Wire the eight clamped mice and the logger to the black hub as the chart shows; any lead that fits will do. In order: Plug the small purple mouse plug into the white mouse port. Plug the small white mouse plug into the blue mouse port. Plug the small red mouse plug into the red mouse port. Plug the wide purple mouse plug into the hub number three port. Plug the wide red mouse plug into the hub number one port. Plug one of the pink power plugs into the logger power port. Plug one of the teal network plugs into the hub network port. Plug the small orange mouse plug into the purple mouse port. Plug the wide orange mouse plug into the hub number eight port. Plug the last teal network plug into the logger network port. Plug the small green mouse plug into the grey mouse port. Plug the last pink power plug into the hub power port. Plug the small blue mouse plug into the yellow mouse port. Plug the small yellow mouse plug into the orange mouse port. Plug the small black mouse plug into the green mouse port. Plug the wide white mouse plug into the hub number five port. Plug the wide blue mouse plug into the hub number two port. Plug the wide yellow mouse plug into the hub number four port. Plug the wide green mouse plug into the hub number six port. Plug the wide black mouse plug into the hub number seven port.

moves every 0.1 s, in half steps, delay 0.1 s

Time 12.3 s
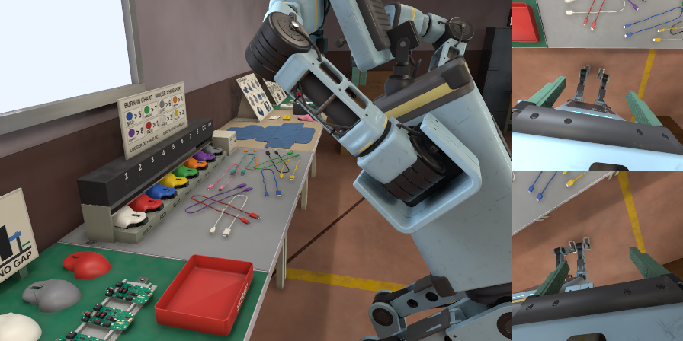C521 R585544571500600500545500589110e660504576 L531534497500600500545500589110e507506428

hold
R500496500e498504509 L500496500e495504505
R502486500e495506522 L502486500e487510514
R502474500e495500528 L502476500e485506520
R500464500500500502500e494488526 L500464500500500502500e488494519
R500454500e495476520 L500452500e492484518
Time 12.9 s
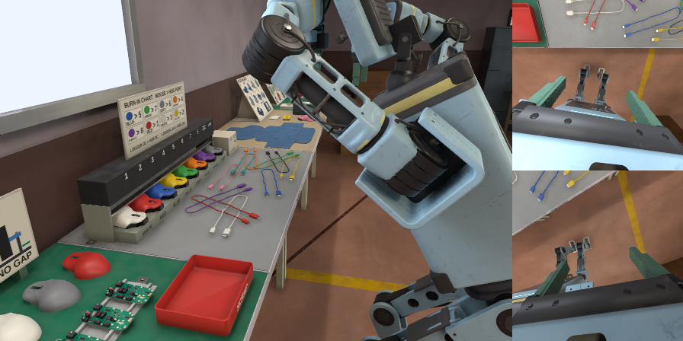C521 R585538571499600501545500589110e659504581 L531529497500600501545500589110e505507431

R502444500e495466512 L502442500e499476519
R502446500e496462507 L502446500e503470514
R502452500e497462505 L501454498e505464503
R500460500e501462504 L501460498e506460499
R500460500500500502500e502460501 L500458500500500502500e507458496
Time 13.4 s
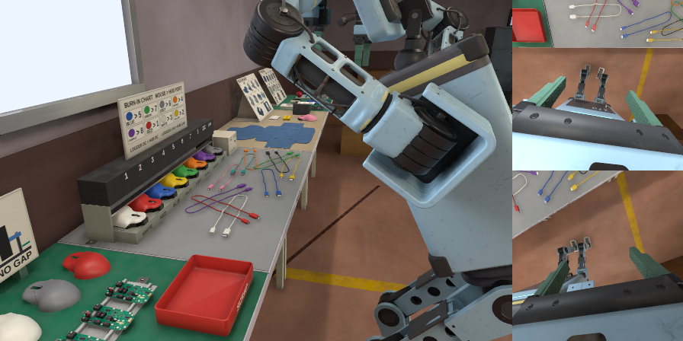C521 R585525571499600501545500589110e658494583 L532515496499600501545500589110e506498434

R502456500e502458501 L500456500e509456496
R502454500e502456500 L502454500e511454495
R502456500e502454500 L502456500e511456495
R500458498e503452497 L502456500e511456495
R500460500e505452497 L502458500e511458495
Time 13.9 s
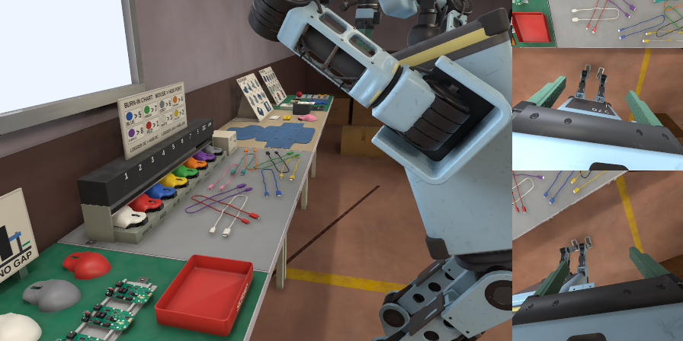C521 R586513571498600501545500589110e659482583 L532503496498600501545500589110e509486432

R502460500e505452495 L500460500e513458495
R502460500e505452495 L500460500e515460494
R500462500e504450493 L500462500e515462494
R498464500e504450493 L498464500e517464494
R496470501e502450491 L496472501e519468493
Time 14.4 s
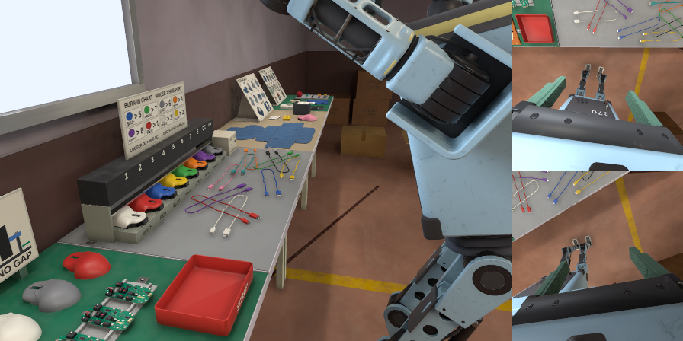C521 R586502571498600501545500589110e660469581 L532492496498600501545500589110e513475431

R495484503500500498500e500456494 L495486503500500498500e516476492
R495498503499500496500e494478500 L493500504499500496500
R495506503 L493506504
hold
hold
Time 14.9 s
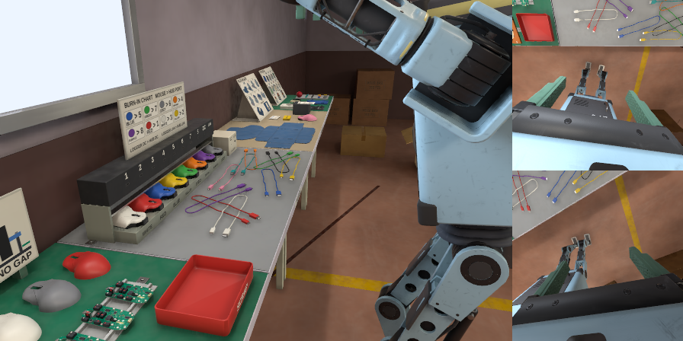C521 R584501572501600500545500589110e659463581 L530492497501600500545500589110e515473430

hold
hold
R500498500 B504497503
B512492509
B522485516
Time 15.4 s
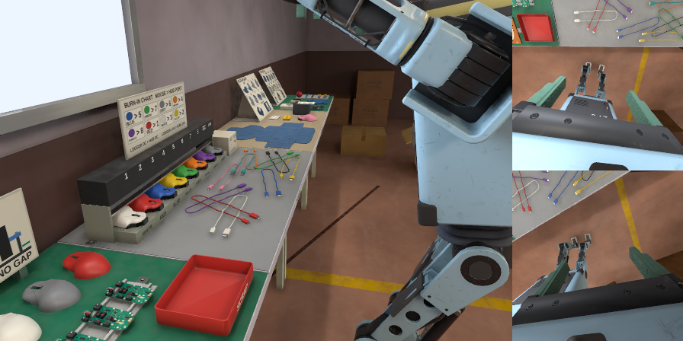C521 R583500572500600501544499590110e657463583 L530491497500600501544499590110e514472431

B532478522
B540473527
B545470531
B547468534
B548467535
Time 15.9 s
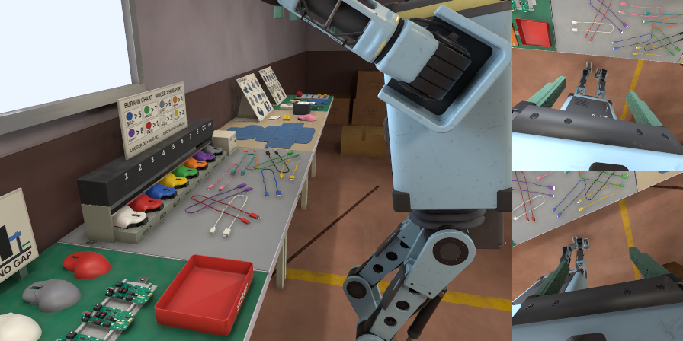C521 R558501591500600500534500594110e631463609 L513491511500600501535499594110e505472443

B546469533
B542472530
B535476525
B527481520
B518488513
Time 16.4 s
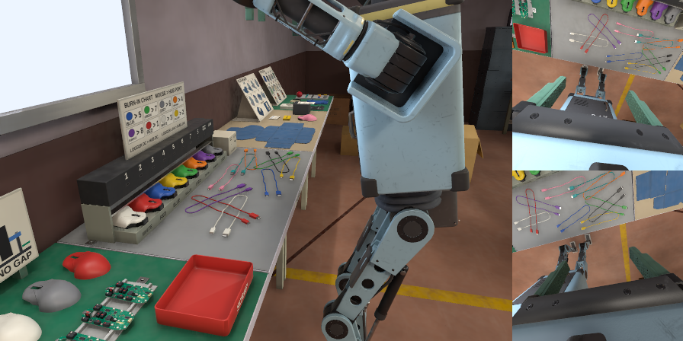C521 R531501607500600500524500597110e603463632 L495491523500600500525500597110e494472453

hold
hold
hold
hold
hold
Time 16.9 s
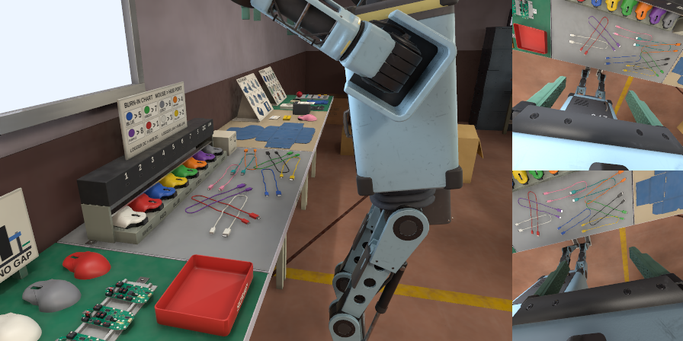C521 R530500607500600501523499597110e600463633 L494491522500600501524499597110e493472454

hold
hold
hold
hold
hold
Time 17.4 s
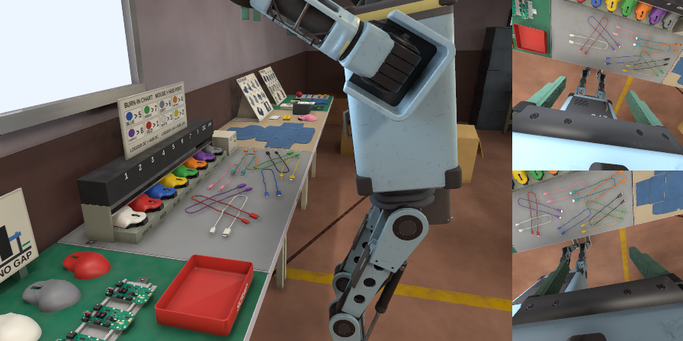C521 R530500607500600500524500597110e600463633 L494491523500600501524499597110e493472454

hold
hold
L503502503501500498500
L506504507505500495500
L507508513506500492500
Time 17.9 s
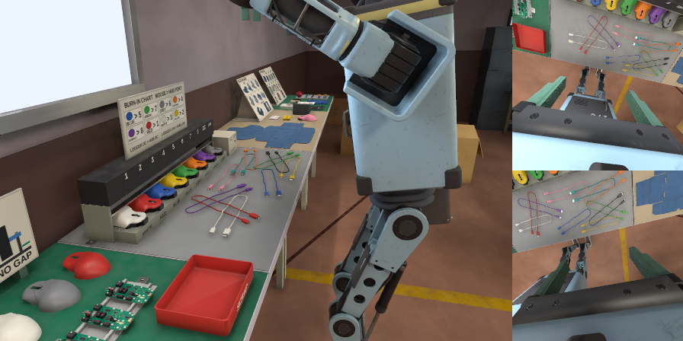C521 R530500607500600500524500597110e600463633 L494492524502600502524498597110e493473454

L508510516510500491500e496506493
L514512521514500488500e496504493
L517512525515500484500e493512496
L519514528516500482500e491516496
L523514533519500479500e490518492
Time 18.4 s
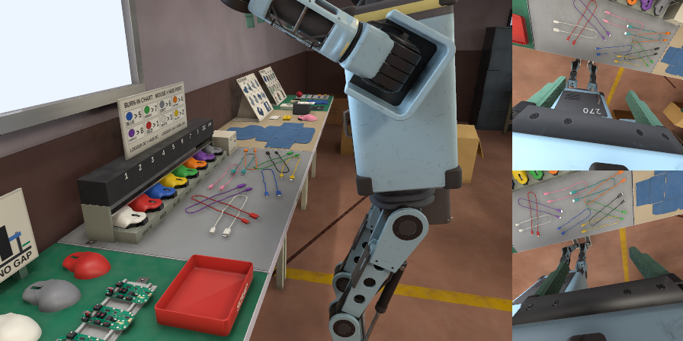C521 R530500607500600500524500597110e600463633 L498495530514598513523484596110e491476453

L525512535521498476500e488522493
L528510538522496472500e488526493
L531506540525494469500e487526491
L533500541527494466500e487526489
L531498542526492463500e485532489
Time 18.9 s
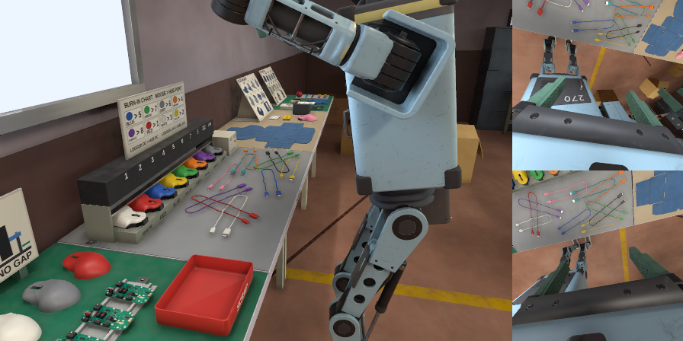C521 R530501607500600500523500597110e600463633 L506497540538586534512459590110e488482451

L530490544527488458500e487532489
L528480545528486456500e488532486
L521476544528484454500e486536487
L513472542525480450500e486540487
L504466542524478447500e488542486
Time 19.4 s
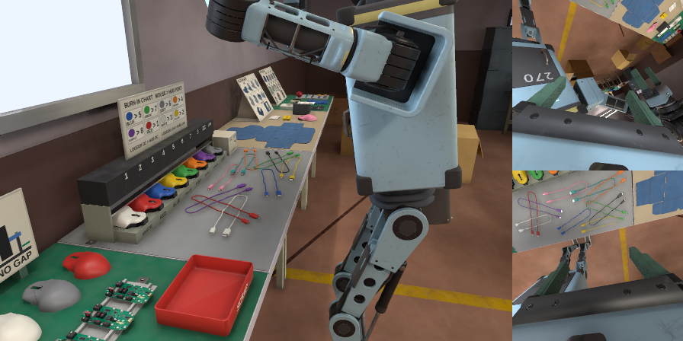C521 R530501607500600500524500597110e600463633 L512492552560554559478441577110e485491448

L496460540525476444500e490542484
L481464538523472443500e489546482
L467464533520468441500e489546482
L454466530517466438500e491546482
L438476526515466436500e493546481
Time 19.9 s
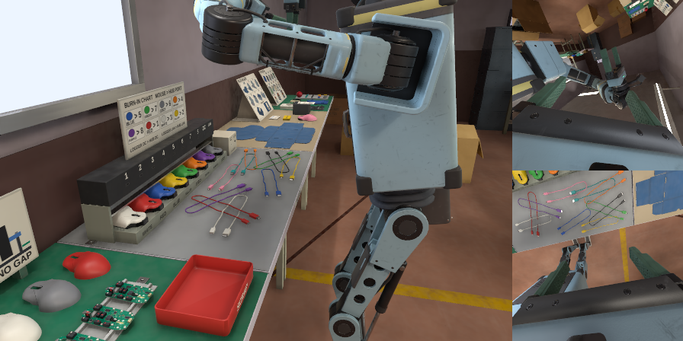C521 R529501607500600500524500597110e600463633 L506482561558507581430453554110e482503443

L425486523511464435500e496546483
L412498518508462434500e498548482
L402512512506460433500e499548482
L394532506502458434500
L392550498496456433500
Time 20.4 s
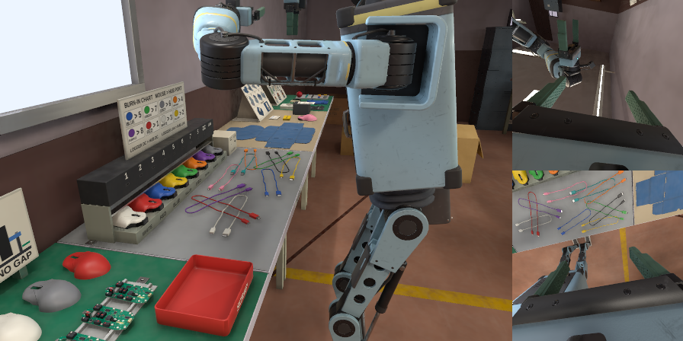C521 R530500607500600500524500597110e600463633 L482483566519477595402504521110e482515439

L393570492494458434500
L395588485490458435500
L404608479486458436500e505544480
L414622470482456436500e508546482
L429636462480458437500e510544481
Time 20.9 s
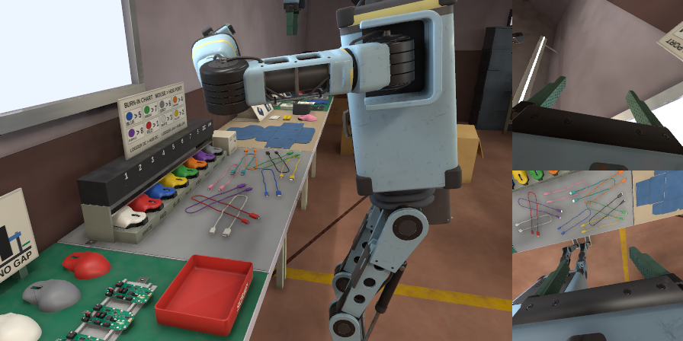C521 R529501607500600500524500597110e600463633 L456509561470492595423560480110e483527433

L443640453479460439500e512538481
L455650443475462440500e511536479
L465648435473462441500e512534481
L478642427473464441500e512530481
L488636420470464439500e512526481
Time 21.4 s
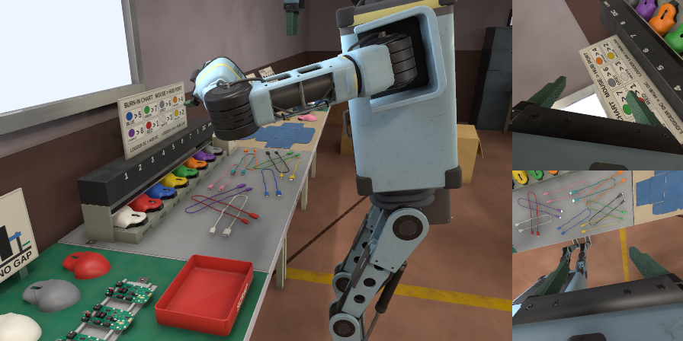C521 R529500607500600500524500597110e600463633 L444547545446537576477580445110e486537427

L500630418470466439500e512522483
L512616415473468441500e512520481
L524602414473472443500e512518481
L535592417474476445500e510518483
L541574424475480449500e511514485
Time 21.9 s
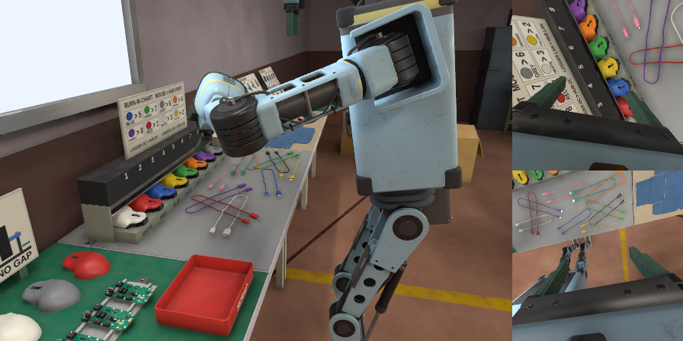C521 R529500607500600500523500597110e600463633 L449578522461579547535560428110e490542422

L546562431476482453500e509512487
L550552436479486456500e509510487
L549542440482488459500e509510485
L548532447482490463500e507510488
L546524453483494467500e506508492
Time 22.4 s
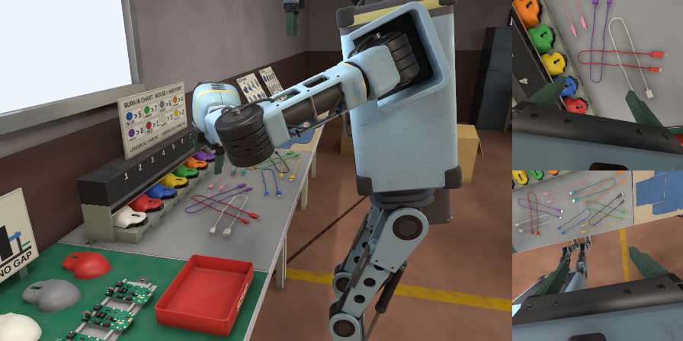C521 R529501607500600500523500597110e600463633 L462591505491596527562526426110e492546418

L541518459486496470500e506506492
L535512466487496474500e507504494
L532510471488496478500e505506495
L525504477492498484500
L518504483495500487500
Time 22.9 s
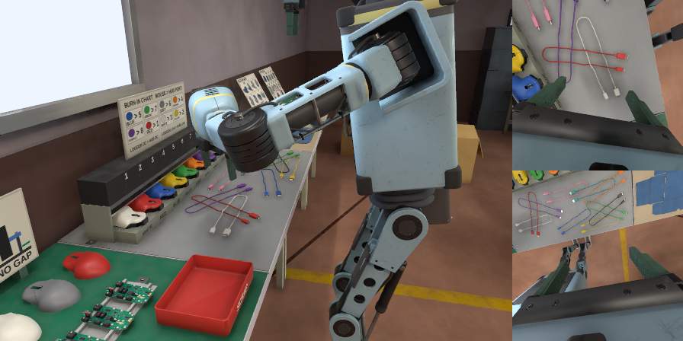C521 R529501607500600500523500597110e600463633 L471594496512598516568503427110e494547416

L510500491498500492500
L505500495
hold
L500500500
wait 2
R494528510500498498460 L507510529501500498460
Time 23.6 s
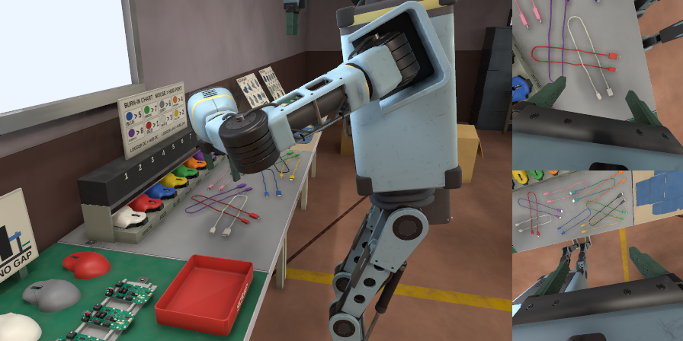C521 R530500607500600500524500597110e600463633 L473594495516598515568500427110e494547415

R487558522499496496460 L515520560503500495460
R478588536499494494460 L522532589504500493460
R474602546499494494460 L525536607506500492460
R474610546499494494460 L527540615508500492460
R474612544499494494467 L527538615508500492466
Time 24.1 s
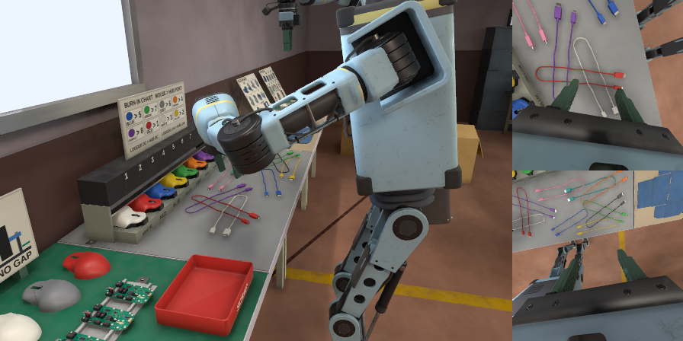C521 R525517614504600500520500598062e596470638 L477600512521596518568499427060e492553429

R474612544499492494500 L529538614508500492500
R474612546499492494500 L529540614510500491500
R474612546500494494500 L528542612510498491500
R474612546500494494500 L524544605509498494500
R474608546499492496500 L517548574505500497500
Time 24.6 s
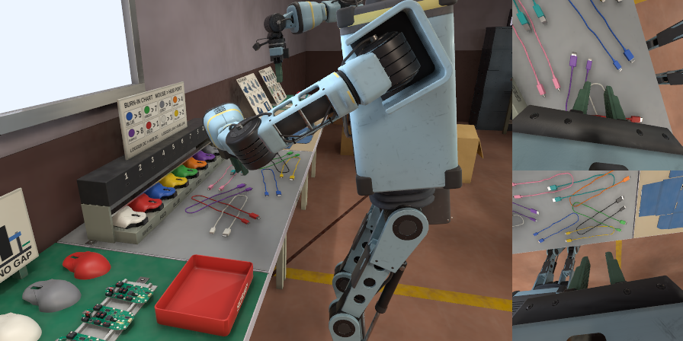C521 R518550627511599499513500599029e584481643 L486612545530592526568499427026e496560460

R474604544499492496500 L508548541504500499500
R478588536501494496500 L503532514
R484564527
R491532513500498500500 L498500499
L500500500500500500500
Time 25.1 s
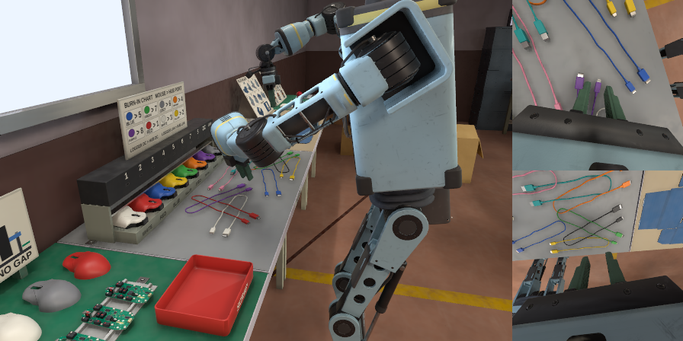C521 R512573637515599499508500600029e574487644 L488620553531591528568500427026e499562466

hold
hold
R500500500 L499518496
L500538492500502500500
L502546493500502498500
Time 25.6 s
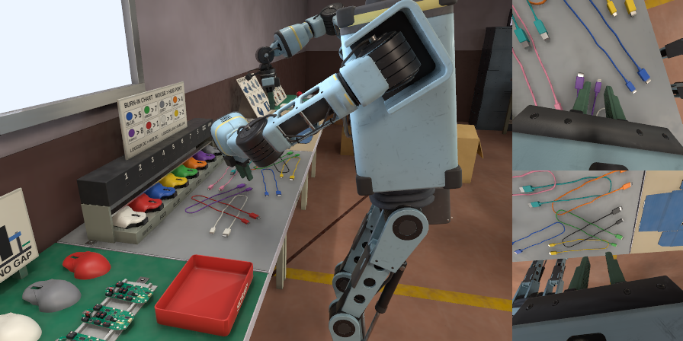C521 R512573637515599498507500600029e574487644 L488622553531591528568500426026e500564466

L503542495
L500532498
L500524498
hold
hold
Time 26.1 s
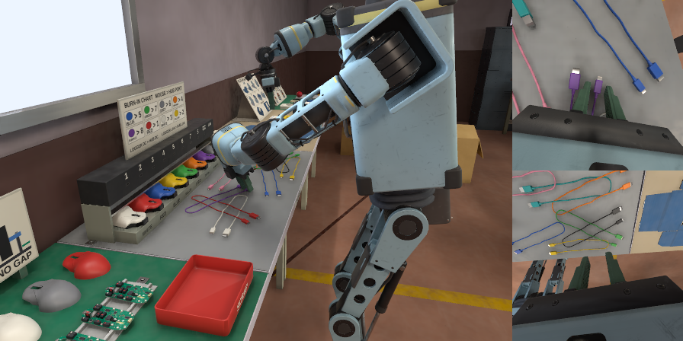C521 R512573637515599499507500600029e574487644 L488631552532591528567499426026e502566468

hold
hold
L500506498500500500474
hold
hold
hold
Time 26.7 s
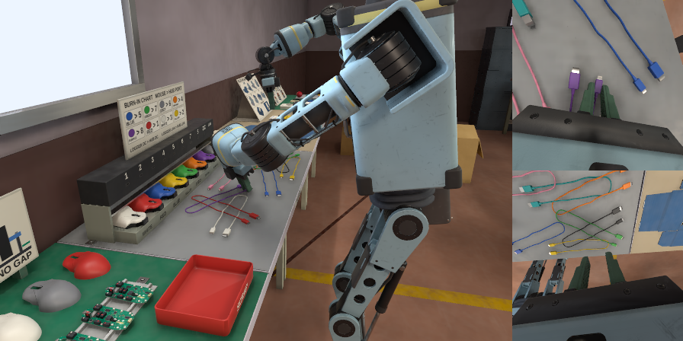C521 R512573637515599499507500600029e574487644 L488631552532591528567499426012e502566468

L500490500
L500464500e485484489
L497434497500496500500e476476477
L492420485500490500500
L488420476500484498500
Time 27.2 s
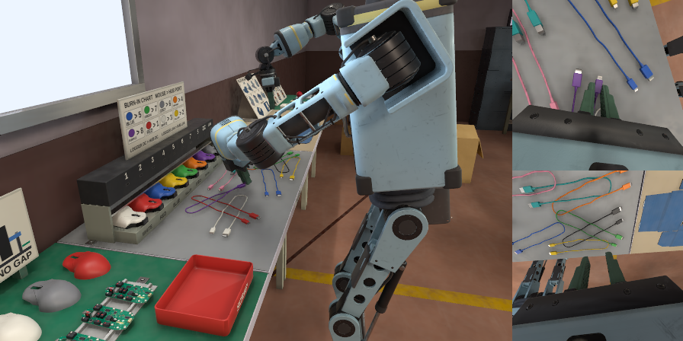C521 R512573637515599498507500600029e574487644 L487619550530591529570499428012e498562463

L482420469500478498500
L479424466500474498500
L479426464500472500500
L478426462500472500500
L478426462500472500500
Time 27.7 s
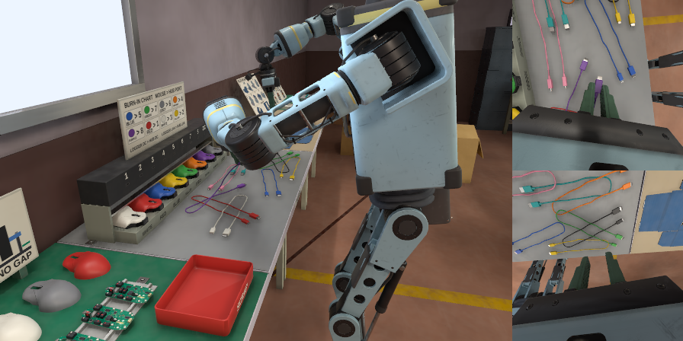C521 R512573637515599498507500600029e574487644 L482599541522591535585500447012e493557449

L478428462500472498500
L478426462501472498500
L478428462500472500500
L476430461500470500500
L472436453500464500500
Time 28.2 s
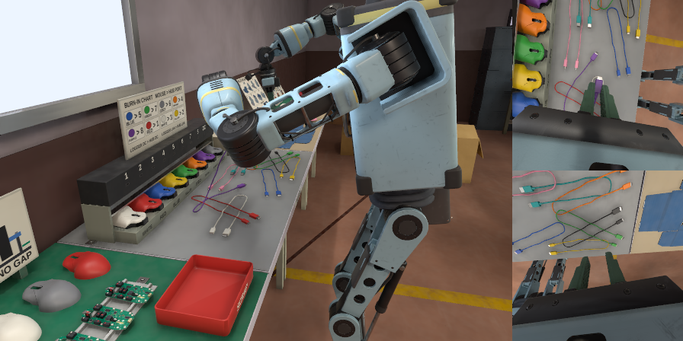C521 R512573637515599498507500600029e574487644 L475579531512591540596500472012e490551438

L467448442500458500500
L461466434500452500500e503482437
L458484430500448498500
L457494428500444498500
L457498426500444500500
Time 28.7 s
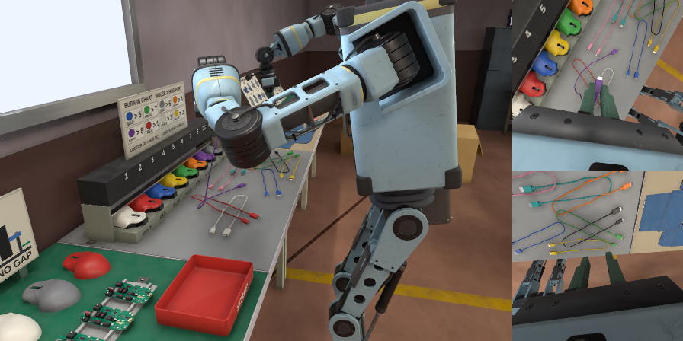C521 R512573637515599498507500600029e574487644 L465571514493591541598499517012e492548422

L457500426500444500500
L455502427500444500500
L457508426500444500500
L457518428500446500500
L461534436498452500500
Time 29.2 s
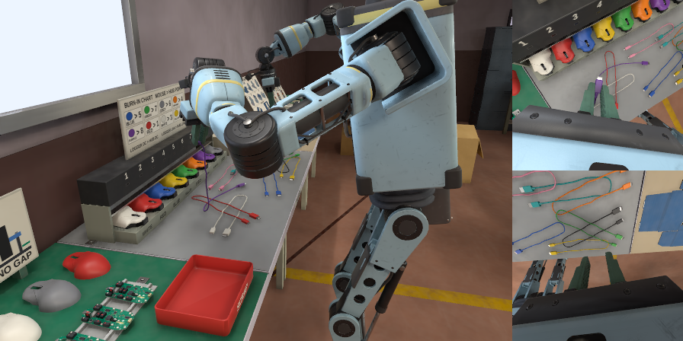C521 R512573637515599498507500600029e574487644 L453573494474591533577499564012e497548409

L467550444498458500500
L471564452500464500500
L475572459500468500500
L478574462500470502500
L478574462500472502500
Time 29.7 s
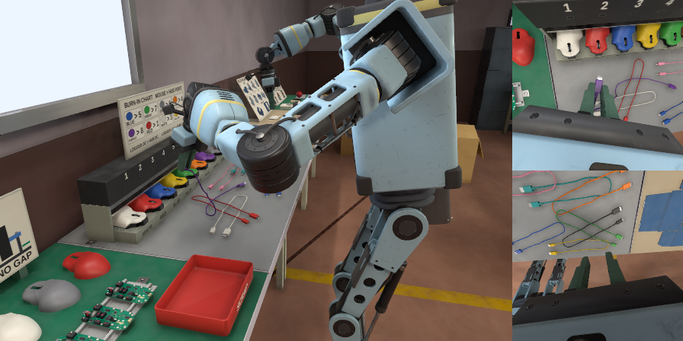C521 R512573637515599498507500600029e574487644 L446590481464591522551499586012e504554404

L478574462500472500500
L478574462500472500500
L473574468498474500500
L466572471498476500500e505518513
L461562483500482500500
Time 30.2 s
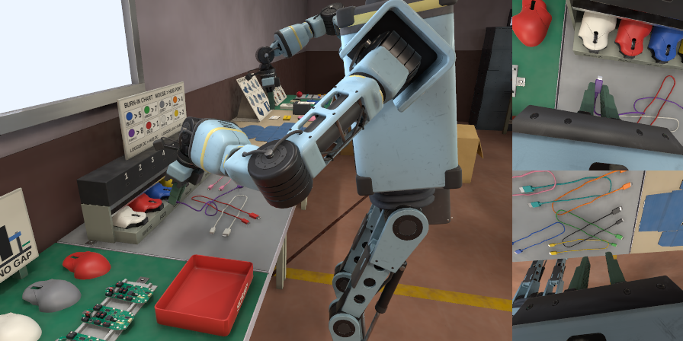C521 R512573637515599499507500600029e574487644 L438609472460591512528500596012e508560405

L454544497500490502500
L462526505
L481510505
L496500501500500500500
hold
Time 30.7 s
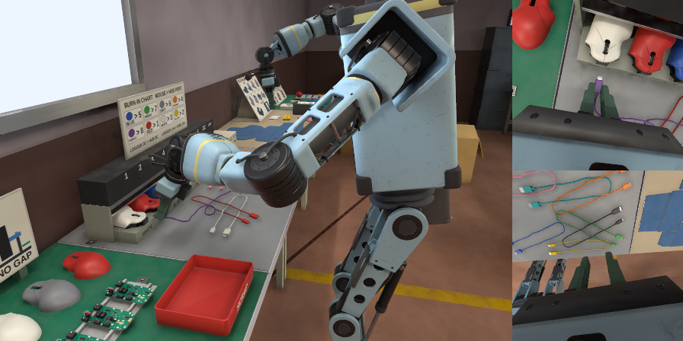C521 R512573637515599498507500600029e574487644 L431616472459591510524500597012e506562410

hold
hold
L490510502
L483518504
L481522507500500498500
L481520505
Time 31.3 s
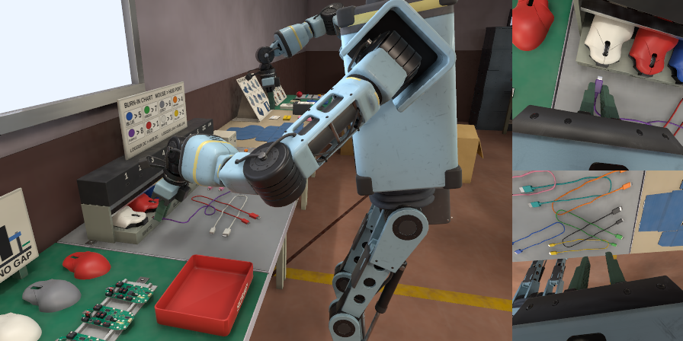C521 R512573637515599498507500600029e574487644 L429618473459591510524500597012e505563411

L481512505
L483504504
L487502505
L493504504
L494502500
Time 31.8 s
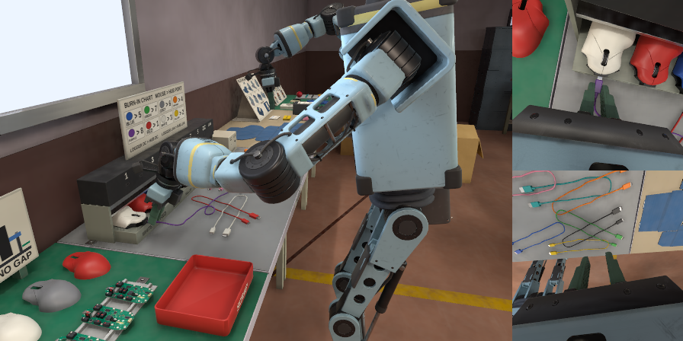C521 R512573637515599499507500600029e574487644 L425621474460591510524500597012e503563416

L493504498
L491504498
L490506501
L482504502
L474502504
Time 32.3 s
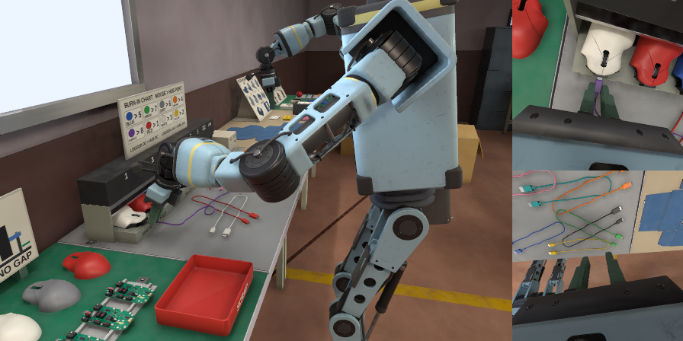C521 R512573637515599498507500600029e574487644 L424621474460591510524500597012e503563417

L480502503
L492502500
L494502500
hold
hold
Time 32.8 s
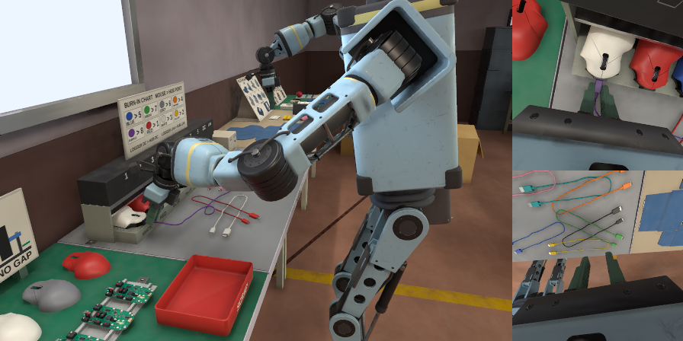C521 R512573637515599499507500600029e574487644 L423621474461591510524500597012e502563418

L498500500500500500500
hold
hold
hold
L500500500
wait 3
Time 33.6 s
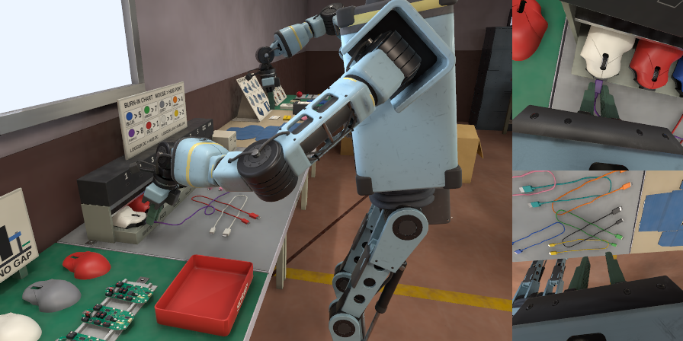C521 R512573637515599498507500600029e574487644 L423621474461591510524500597012e502563418

L500500500500500500514
hold
hold
hold
hold
L506486499
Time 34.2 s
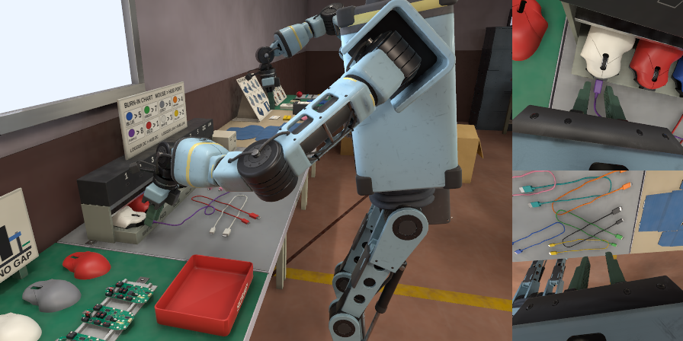C521 R512573637515599498507500600029e574487644 L423621474460591510524500597026e502563418

L516462498500496502500
L537456499500474502500
L560470501500442500500
L570488507500422498500
L571498511500414500500
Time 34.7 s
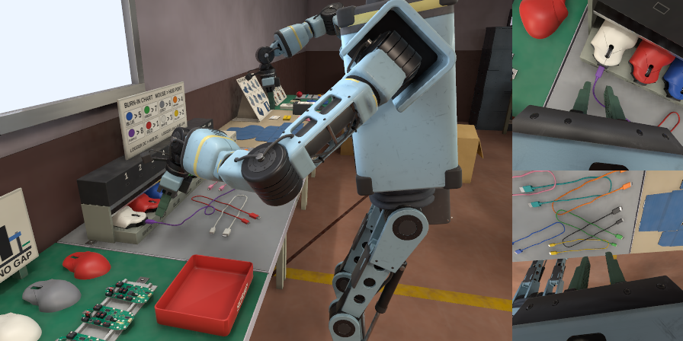C521 R512573637515599498507500600029e574487644 L435613474459591496489500599026e505566417

L568504510500412500500e511536551
L568506510500412500500e508534558
L568504510500412500500e511534561
L571506511500412498500e516534564
L563504511500420498500e494506541
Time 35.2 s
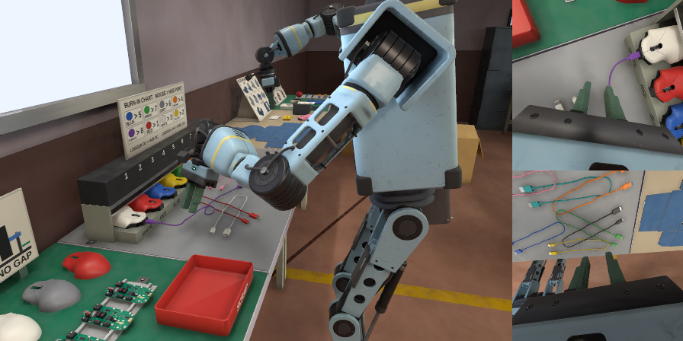C521 R512573637515599499507500600029e574487644 L453614477474591467420499561026e509575431

L554508511500432498500e463464507
L547508505500438498500e450444490
L535518499500450498500e470464495
L525536500500468498500e495496505
L515532502500484498500
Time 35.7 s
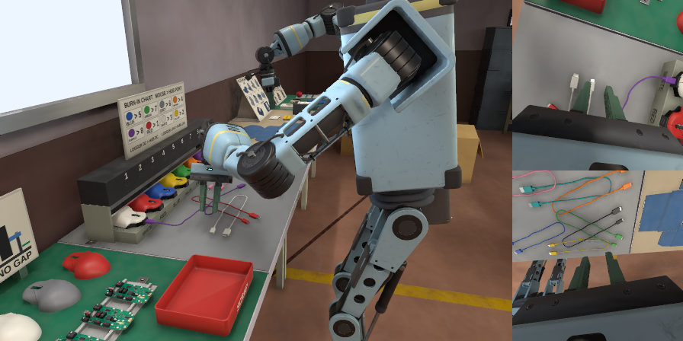C521 R512573637515599498507500600029e574487644 L464618478493591459401500515026e502568432

L504512501500494500500
hold
hold
L500524502
L500544502
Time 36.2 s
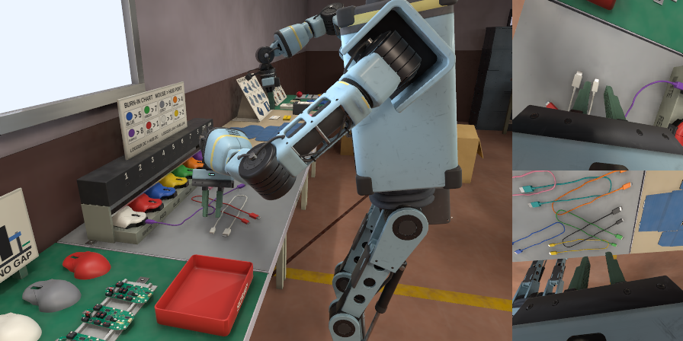C521 R512573637515599498507500600029e574487644 L464621479494591458401500513026e503569433

L502548501
L500536502500498500500
L500522500
hold
hold
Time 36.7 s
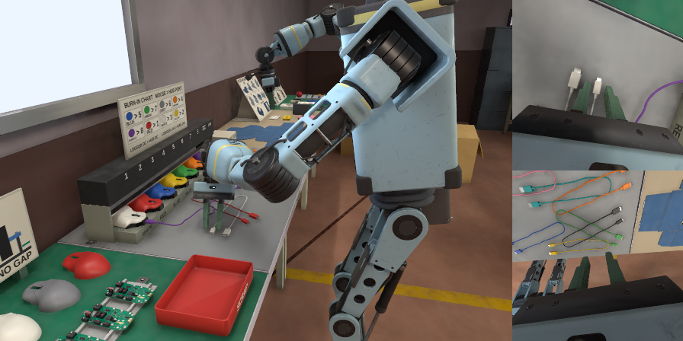C521 R512573637515599498507500600029e574487644 L465630479495591458401500512026e505572435

hold
L500502500
L500506500
L500510502
L500512502
L500512500
L500500500
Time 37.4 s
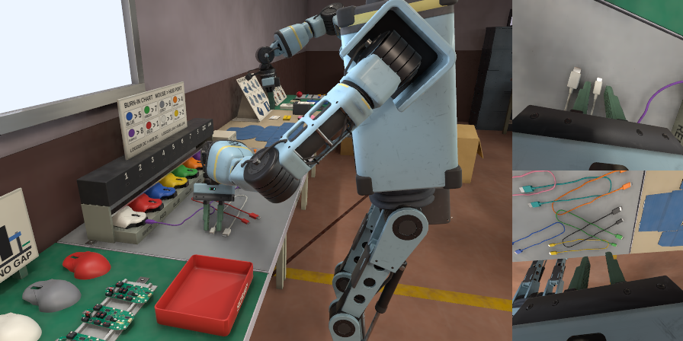C521 R512573637515599498507500600029e574487644 L465631479495591458401500512026e505572435

hold
hold
hold
hold
hold
